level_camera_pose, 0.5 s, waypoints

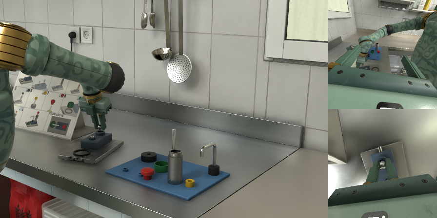R -236 462 1599, 12 94 31, 92 0 -39, 20. L -494 196 1589, 80 7 -60, -61 12 -79, 110. Base. Camera 546, 0 24 97, 100 -1 0
R441616650512594531592500461020 L376549647580507440439512421110 B500500500

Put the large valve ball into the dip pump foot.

R441617650512594532592501462060
